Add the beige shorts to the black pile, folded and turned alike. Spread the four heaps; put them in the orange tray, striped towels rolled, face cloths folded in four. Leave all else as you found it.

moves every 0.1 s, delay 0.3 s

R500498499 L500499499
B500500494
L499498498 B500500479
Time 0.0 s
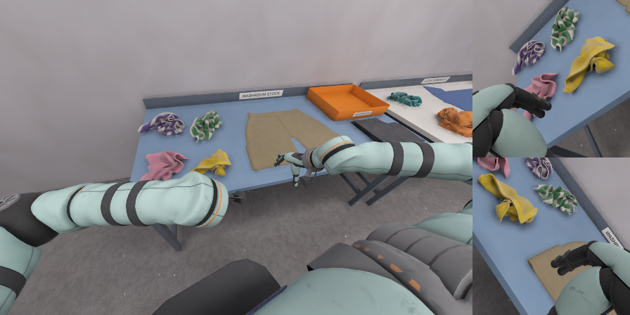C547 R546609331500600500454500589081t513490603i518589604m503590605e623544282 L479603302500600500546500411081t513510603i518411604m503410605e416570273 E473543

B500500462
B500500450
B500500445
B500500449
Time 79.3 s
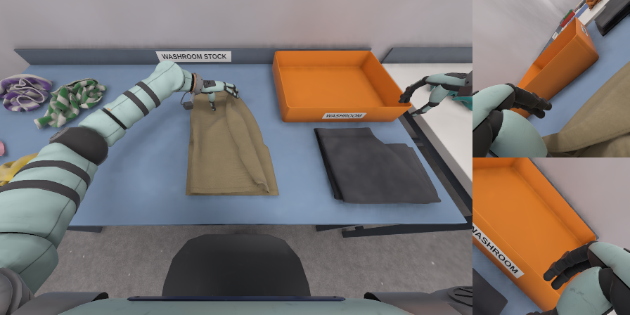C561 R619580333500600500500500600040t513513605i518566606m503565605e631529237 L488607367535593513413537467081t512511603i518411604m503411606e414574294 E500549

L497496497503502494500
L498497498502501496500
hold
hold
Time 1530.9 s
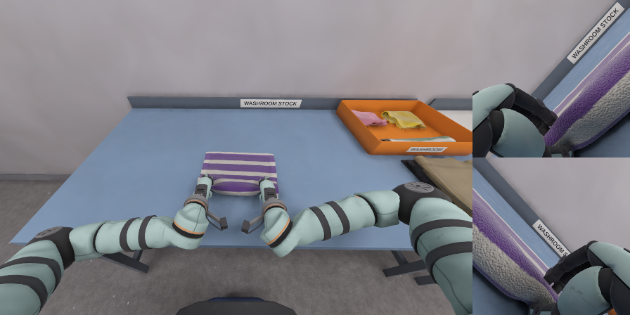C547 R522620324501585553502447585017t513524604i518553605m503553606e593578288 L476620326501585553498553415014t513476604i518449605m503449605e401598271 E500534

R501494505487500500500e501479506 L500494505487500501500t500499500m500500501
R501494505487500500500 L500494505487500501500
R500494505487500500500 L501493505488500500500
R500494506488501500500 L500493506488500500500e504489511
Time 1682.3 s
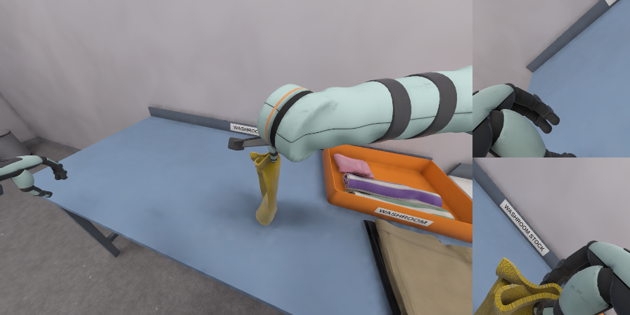C538 R523559327506597523524476594016t510528605i518545604m504567605e589514288 L390576315498598517509517402036t513485605i517437605m503437605e371530214 E494526

R506498495 B505509495
R505498496500499500500 B505508495
R505499496500499500500 B504508496
R506499497500499500500 B504508496
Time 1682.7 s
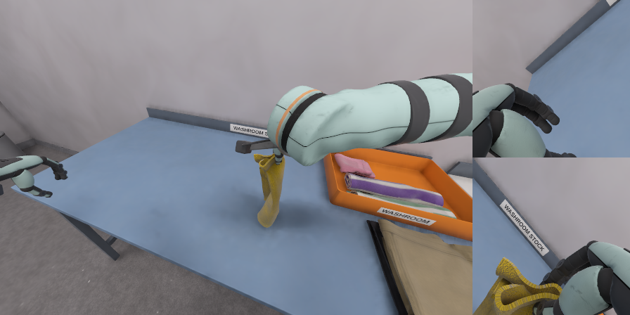C538 R526559326506597524522476594016t510528605i518545604m504567605e592514286 L390576315498598517509517402036t513485605i517437605m503437605e371530214 E494526

R505498496 B504507496
R504498496500499500500 B504506497
R505499497 B503506497
R505499498 B503505497
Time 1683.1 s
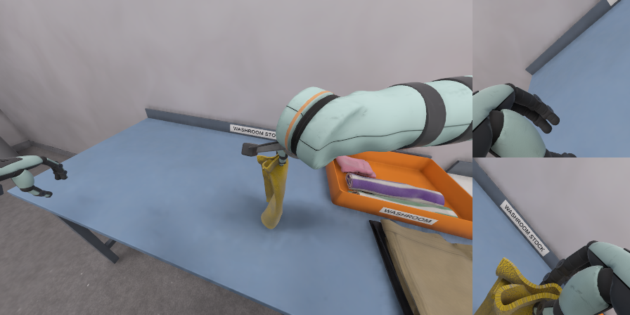C538 R527559325506597524521476595016t510528605i518545604m504567605e595514285 L390576315499598517509517402036t513485605i517437605m503437605e371530214 E494526

R504498497 B503505497
R503499497 B502504498
R503499497500499500500 B502503498
B502503498
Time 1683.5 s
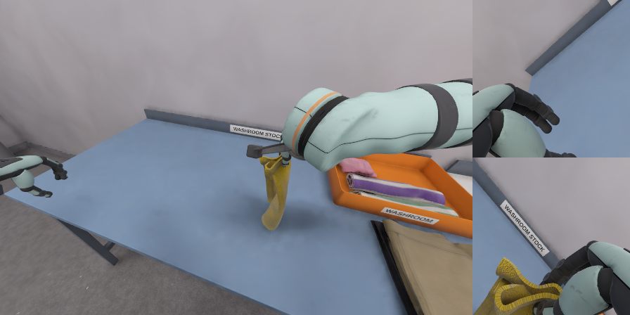C538 R529559324505597524520476595016t510528605i518545604m504567605e596515284 L390576315499598517509517402036t513485605i517437605m503437605e370530214 E494526

R503498498 B501503498
B501502499
B501502499
R502499499
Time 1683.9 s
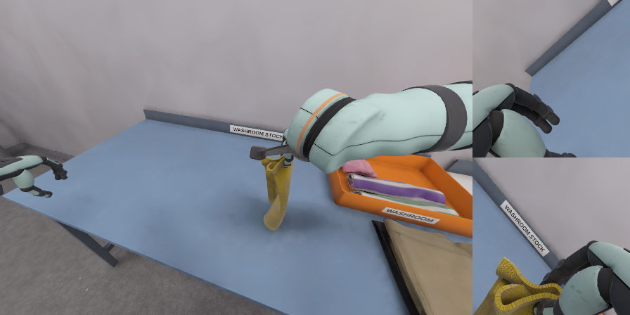C538 R529559323505597524519476595016t510528605i518545604m504567605e597515283 L390576315498598517509517402036t513485605i517437605m503437605e370530214 E494526

hold
hold
hold
E500509
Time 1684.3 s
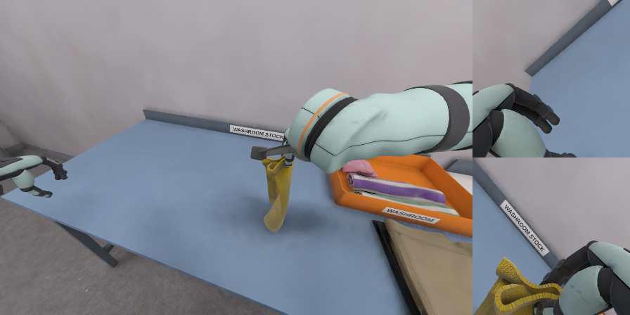C538 R530559323505597524519476595016t510528605i518545604m504567605e598515283 L390576315499598517509517402036t513485605i517437605m503437605e370530214 E494526

E500525
E500537
E500533
hold
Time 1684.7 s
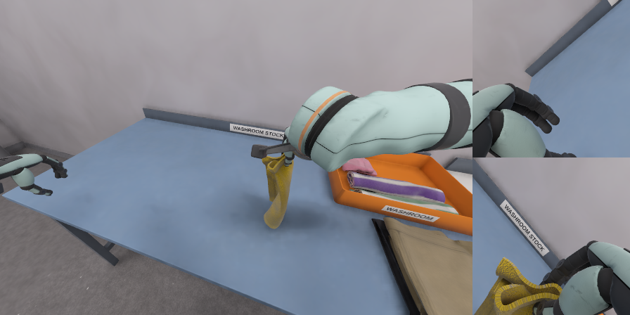C539 R530559323505597524519476595016t510528605i518545604m504567605e598515283 L390576316498598517509517402036t513485605i517437605m503437605e370529214 E494527

hold
hold
hold
hold
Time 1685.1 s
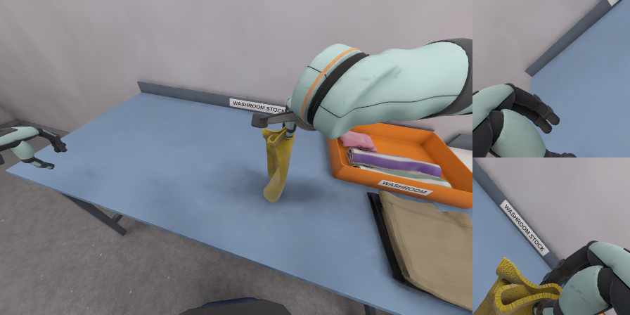C546 R530556324505597524519476595016t510528605i518545604m504567605e598512284 L390573317498598517509517402036t513485605i517437605m503437605e370526215 E494534

hold
hold
hold
hold
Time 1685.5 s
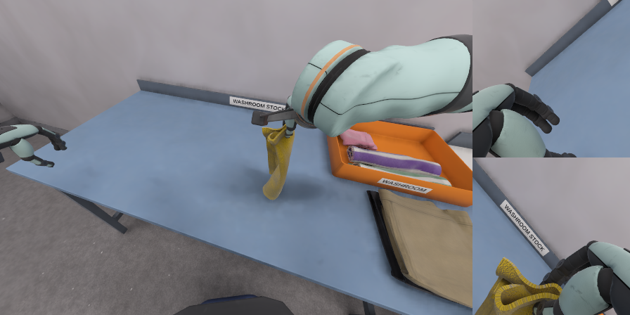C547 R530556324505597524519476595016t510528605i518545604m504567605e598512284 L390573317498598517509517402036t513485605i517437605m503437605e370526216 E494534

hold
hold
hold
hold
